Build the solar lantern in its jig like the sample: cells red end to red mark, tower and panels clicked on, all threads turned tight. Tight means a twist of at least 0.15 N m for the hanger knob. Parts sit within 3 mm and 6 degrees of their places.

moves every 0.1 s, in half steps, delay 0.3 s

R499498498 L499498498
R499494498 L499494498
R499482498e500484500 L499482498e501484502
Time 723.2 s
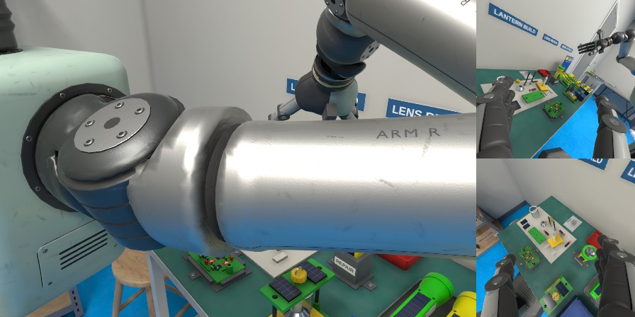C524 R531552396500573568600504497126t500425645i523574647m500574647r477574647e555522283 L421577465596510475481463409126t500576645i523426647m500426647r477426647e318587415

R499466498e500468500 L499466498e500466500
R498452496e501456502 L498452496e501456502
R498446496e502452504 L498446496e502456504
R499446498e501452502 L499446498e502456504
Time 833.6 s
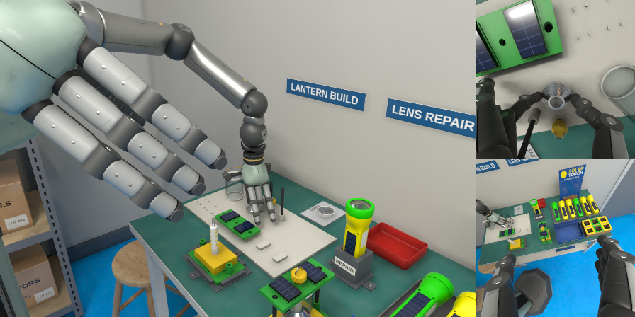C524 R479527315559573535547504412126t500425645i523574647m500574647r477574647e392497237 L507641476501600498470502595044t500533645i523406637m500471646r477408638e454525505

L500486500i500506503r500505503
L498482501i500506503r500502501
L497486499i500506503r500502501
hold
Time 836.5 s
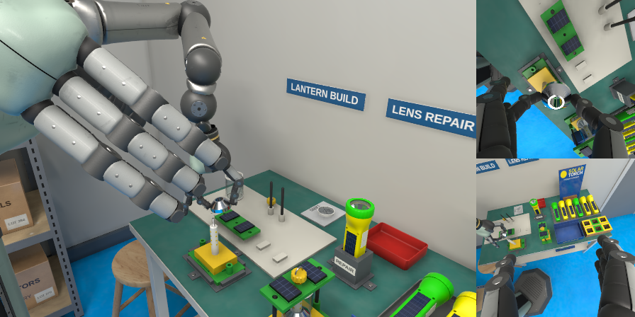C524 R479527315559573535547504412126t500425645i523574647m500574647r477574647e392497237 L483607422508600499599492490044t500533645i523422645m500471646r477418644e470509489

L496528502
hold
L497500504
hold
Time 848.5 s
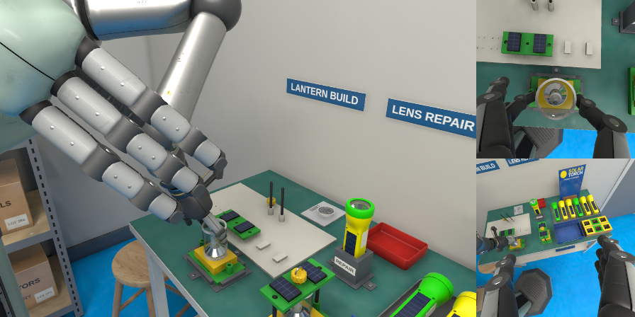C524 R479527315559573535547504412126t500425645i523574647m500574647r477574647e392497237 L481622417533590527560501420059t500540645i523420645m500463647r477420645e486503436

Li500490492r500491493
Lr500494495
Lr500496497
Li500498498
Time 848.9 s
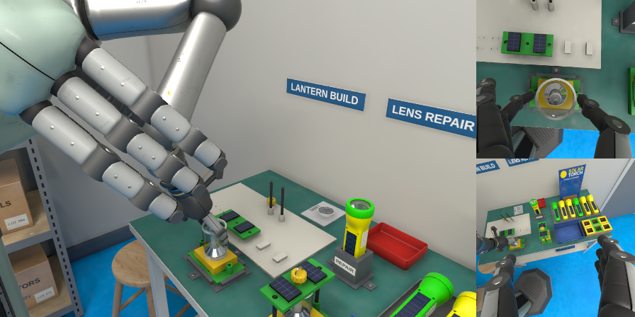C524 R479527315559573535547504412126t500425645i523574647m500574647r477574647e392497237 L481622417533590527560501420069t500544645i523403634m500457647r477403634e486503436

hold
L499488503t500497500i500499499m500503500
L499470503t500493500m500507500r500499499e497470504
L504448512t500490500m500510500
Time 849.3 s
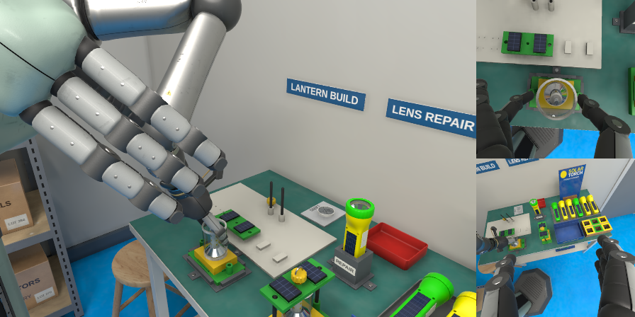C524 R479527315559573535547504412126t500425645i523574647m500574647r477574647e392497237 L481622417533590527560501420069t500544645i523398630m500457647r477399630e486503436

L512432525502504499500t500488500m500512500
L531436549502508499500t500488500m500512500
L551454575504512498500t500488500m500512500
L562474594504516498500t500498499m500503499e469488640
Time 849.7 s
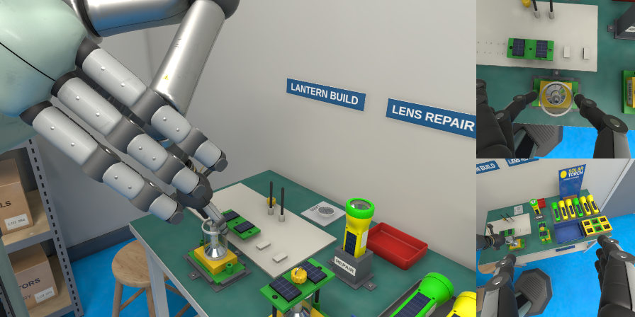C524 R479527314559573535547504412126t500425645i523574647m500574647r477574647e392497237 L482612419534590527559501420053t500536645i523398629m500466647r477399631e485493441

L566486597504518498500t500494499i500502502m500508498r500500499e456522664
L564490598505520497500t500498500i500499500m500502500r500498498e440544668
L564494598504522496500t500496500m500503500e421560664
L566498597504520494500t500499500m500500501e406572649
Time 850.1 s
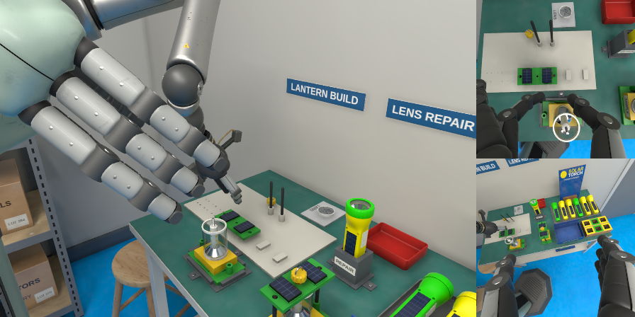C524 R479527315559573535547504412126t500425645i523574647m500574647r477574647e392497237 L495605437538589525550503414035t500528645i523398629m500475646r477400631e478489470

L564502598504518496500t500496499i500502501m500506499r500498498e402570622
L560510593504516496500t500498500i500499499m500501500r500497497e410556589
L553520581504514496500t500498500i500499499m500503500r500498498e432540556
L539530557503510496500t500500501i500497497m500498501r500497497
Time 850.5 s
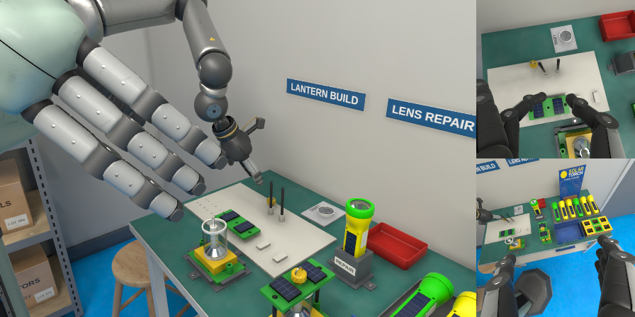C524 R478527315559573535547504412126t500425645i523574647m500574647r477574647e392497237 L510604458543587522537505407029t500525644i523399631m500478646r477400632e459503502

L519534524501506497500t500499500m500501500
L505528506i500496496m500498500r500496496
L499514498i500497498m500499500r500496496
hold
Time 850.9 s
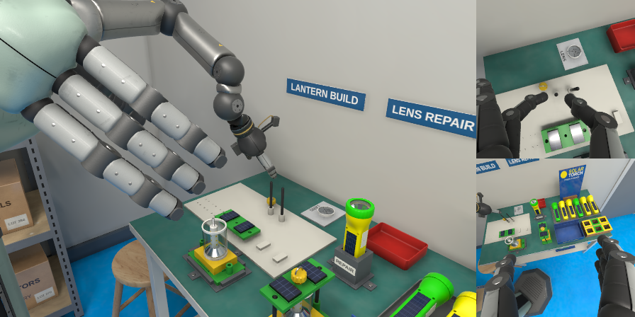C524 R479527315559573535547504412126t500425645i523574647m500574647r477574647e392497237 L518610471546586521531507405026t500524645i523401632m500480646r477401633e450509510

Li500497497
hold
Li500499499
Lr500496496
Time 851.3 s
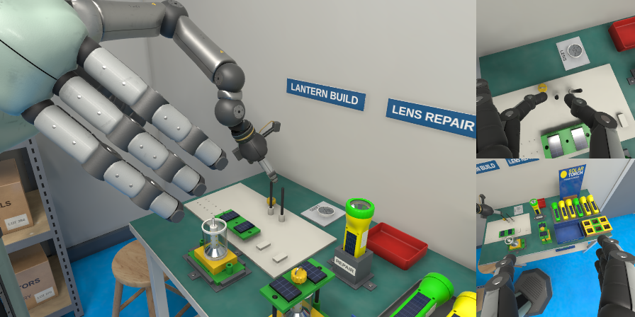C524 R479527315559573535547504412126t500425645i523574647m500574647r477574647e392497237 L519612471547586521531507405026t500523644i523399630m500479646r477402633e450510510

L499498498
hold
hold
L497498499r500496496
hold
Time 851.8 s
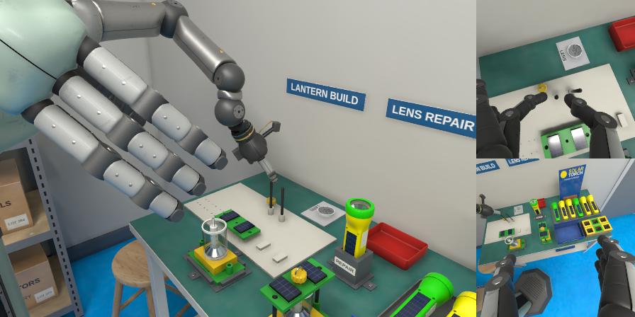C524 R479527315559573535547504412126t500425645i523574647m500574647r477574647e392497237 L519612471547586521531506405026t500523644i523397629m500479646r477402633e450510510

Lm500501500
L497504499t500496500m500504500
L499512498
L497520499m500504500
L497524499t500496500m500504500
L498522501t500496500m500504500
L498518501m500504500
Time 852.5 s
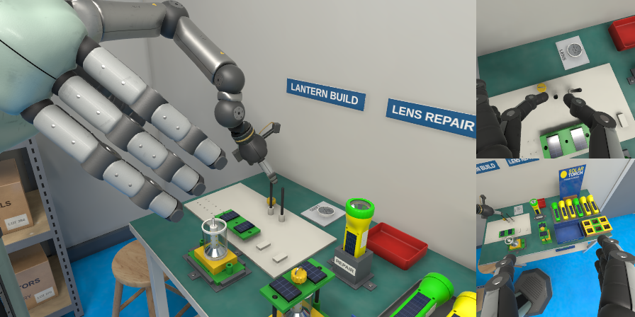C524 R479527315559573535547504412126t500425645i523574647m500574647r477574647e392497237 L519614471547586521531506405020t500520644i523397629m500482646r477402633e451511509

L497512499t500496500m500504500r500495496
L497506499t500496500m500504500
Lm500504500
Lt500496500m500504500
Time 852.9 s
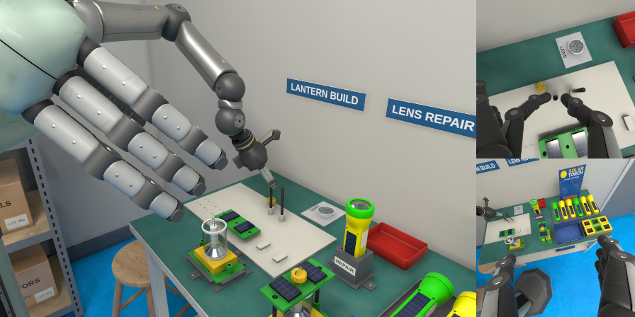C524 R479527315559573535547504412126t500425645i523574647m500574647r477574647e392497237 L519619471547586521531507405012t500517644i523397629m500486646r477402633e452513508

Lt500496500m500505500
Lt500501500m500501499
Lt500497499i500502502m500507497r500501500
Lt500494497i500506505m500512494r500503503
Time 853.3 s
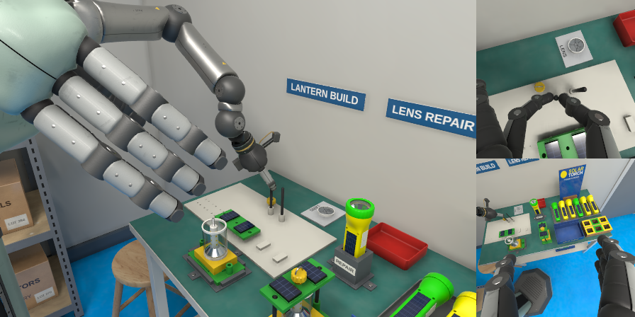C524 R479527315559573535547504412126t500425645i523574647m500574647r477574647e392497237 L519620471547586521531507405005t500513645i523397629m500490647r477399630e452513508

L498496501t500491496m500514494r500506505
L498478501i500506505m500512494r500507505
L496456496500502500500t500491496i500506505m500513494r500507505
L488442475499508498500i500507505r500507505
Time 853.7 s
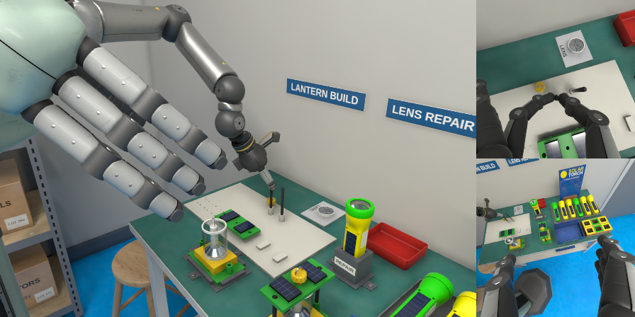C524 R479527315559573535547504412126t500425645i523574647m500574647r477574647e392497237 L519620471547586521531507405003t500513644i523401632m500492646r477402633e452513508

L474440448500514500500i500507505r500507504
L462450423500522500500i500506504r500507504
L454466402500530500500i500506504
L448480394500534500500i500505503r500506503
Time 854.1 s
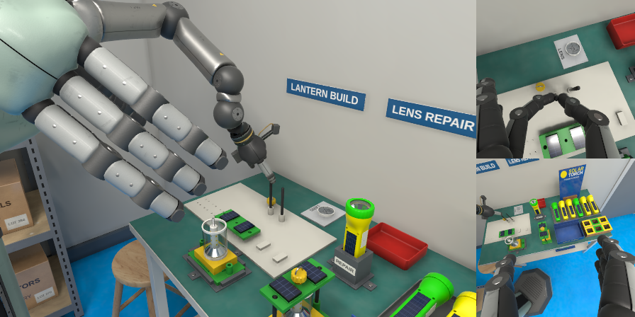C524 R479527315559573535547504412126t500425645i523574647m500574647r477574647e392497237 L517610467548586518527506404002t500512644i523408638m500492646r477409639e450510510

L449484392500538500500
L447490392500540500500r500505502e547492459
L447492392500540500500i500502501r500504502e551494450
L448496394500538500500e557502443
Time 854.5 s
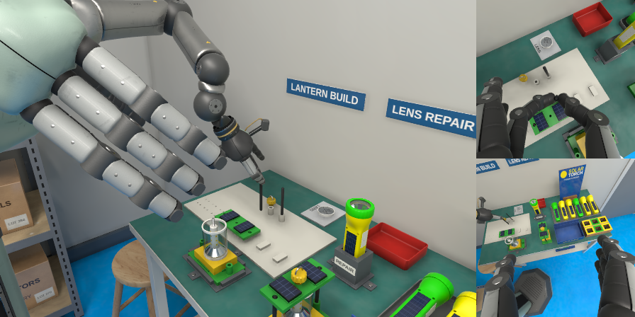C524 R479527315559573535547504412126t500425645i523574647m500574647r477574647e392497237 L507604445551586507504506400002t500512644i523414642m500492646r477417643e456509505

L449502393500534500500
L455512404500528500500i500502501
L461520421498522501500
L473528451498514501500
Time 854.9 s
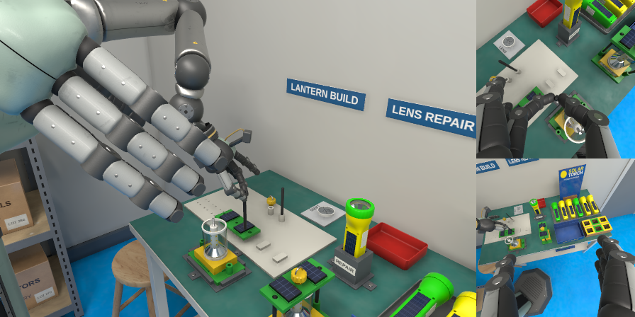C524 R479527315559573535547504412126t500425645i523574647m500574647r477574647e392498237 L496603422551586493475507403002t500512644i523416643m500492646r477421645e469509492

L487530478
L493520495500502500500
hold
hold
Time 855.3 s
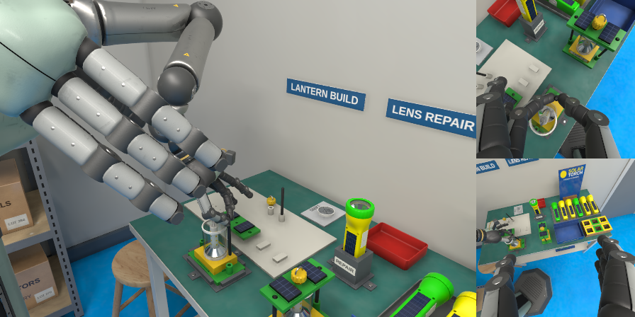C524 R479527314559573535547504412126t500425645i523574647m500574647r477574647e392498237 L489608407549586486462507408002t500512644i523418644m500492646r477422645e475514481

hold
L499504503
L502508504498500501500
L500512504
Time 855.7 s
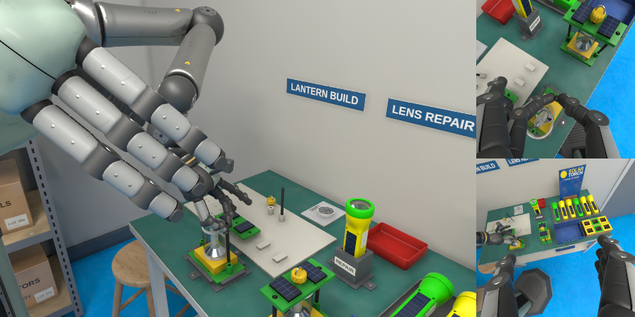C524 R479527315559573535547504412126t500425645i523574647m500574647r477574647e392498237 L489610407549586486462507408002t500512644i523418644m500492646r477422645e475515481

L497514504
L497520504
L498522501
L500520500
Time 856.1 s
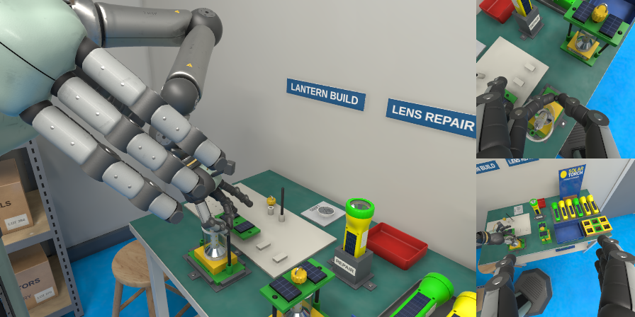C524 R479527315559573535547504412126t500425645i523574647m500574647r477574647e392498237 L489612407549586485461506408002t500512644i523418644m500492646r477422645e474517483

L498516501
L498510501
L497506499
hold
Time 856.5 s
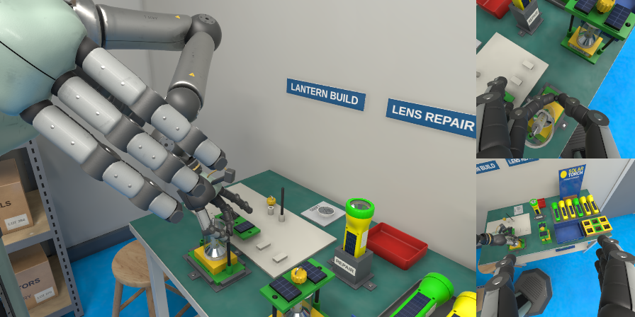C524 R479527315559573535547504412126t500425645i523574647m500574647r477574647e392498237 L490617407549586485462506408002t500512644i523418644m500492646r477422645e473520484

hold
hold
L499498503t500494497i500501500m500509496
L499496503t500498499m500503499
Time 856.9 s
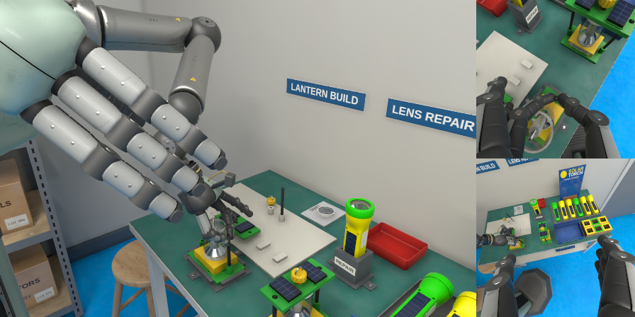C524 R479527315559573535547504412126t500425645i523574647m500574647r477574647e392498237 L490618407549586485462506408002t500512644i523418644m500492646r477422645e473520484

Lt500501500i500499500m500499500
Li500499500
Lt500501500
Lt500501500m500500499
Lt500503500m500497500
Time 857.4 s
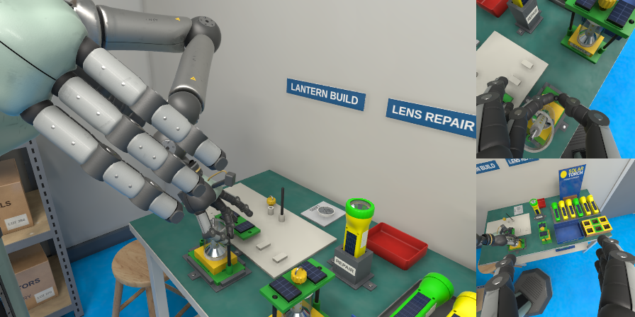C524 R479527315559573535547504412126t500425645i523574647m500574647r477574647e392498237 L490618407549586485462506408005t500513644i523418644m500490646r477422645e473520484

Lt500506500i500493496m500493500r500492496
Li500489493r500486492
Li500489493r500486492
L496498502t500501501i500490493r500487491e501494497
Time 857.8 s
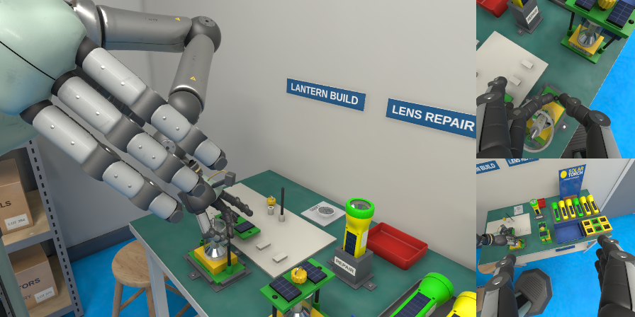C524 R479527315559573535547504412126t500425645i523574647m500574647r477574647e392498237 L490617407549586485462506408008t500515644i523418644m500489646r477422645e473520484

Li500491493r500488491e501494497
Li500493494r500491493
Lr500494495
Li500496496
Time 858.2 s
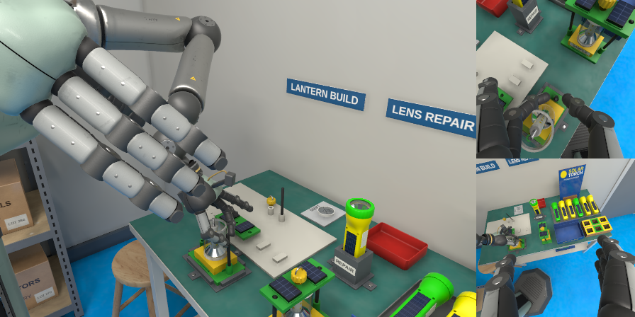C524 R479527315559573535547504412126t500425645i523574647m500574647r477574647e392497237 L490617407549586485462506408018t500520645i523405636m500483646r477406636e474519484

hold
Li500493494r500499499
L499488503t500504500m500496501
L499470503i500496496
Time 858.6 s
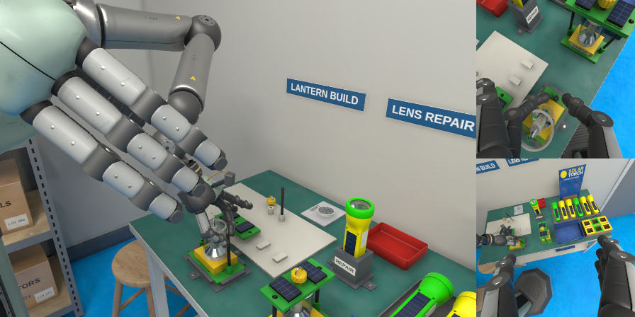C524 R479527315559573535547504412126t500425645i523574647m500574647r477574647e392497237 L489617407549586485462506408018t500519645i523403634m500483646r477398630e474519484

L507456514500496500500
L522446536501490502500m500498500
L539450561501484502500
L552466582502480504500
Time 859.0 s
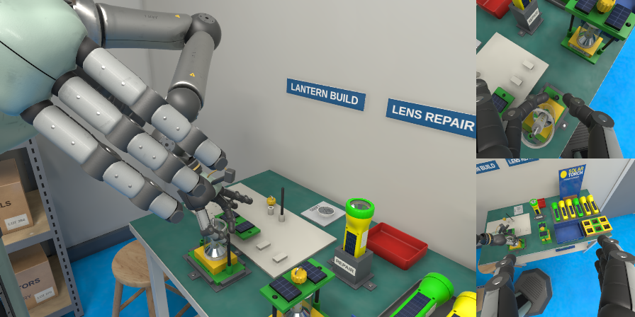C524 R479527315559573535547504412126t500425645i523574647m500574647r477574647e392497237 L490613407549586485462506408024t500522645i523398630m500480647r477398629e473516485

L558480594502476504500e453476559
Re503498501 L560488595502472504500e460480546
L561492592503470505500
L563494591502470504500
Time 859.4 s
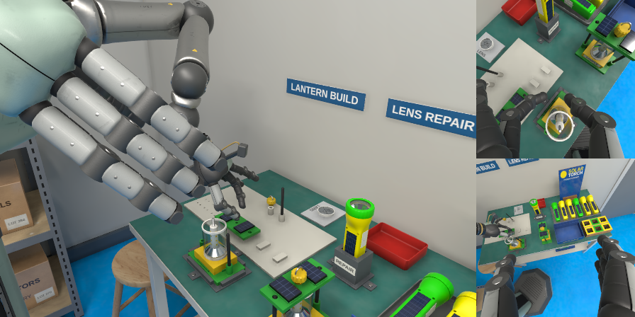C524 R479527315559573535547504412126t500425645i523574647m500574647r477574647e392498237 L499605422549587492474506404026t500523645i523398629m500479647r477398629e465509497

L560502593502470504500
L562502594502472504500
L556512586500478504500
L548522574499482503500
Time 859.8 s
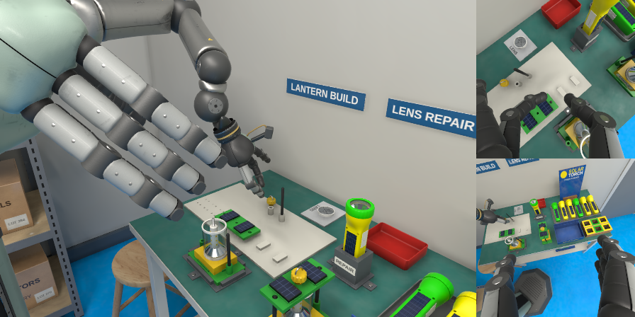C524 R479527315559573535547504412126t500425645i523574647m500574647r477574647e392497237 L513604442546589503495506400026t500523645i523398629m500479647r477398629e457508504

L534530555500486500500e502506499
L515534526
L504526507502498499500
L498512501
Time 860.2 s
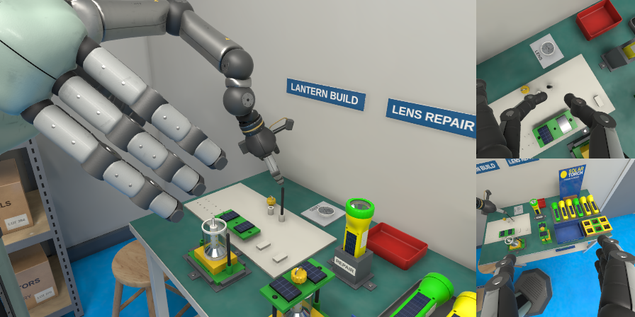C524 R479527315559573535547504412126t500425645i523574647m500574647r477574647e392497237 L525607460542590510511506401026t500523645i523398629m500479647r477398629e455509506

hold
hold
hold
hold
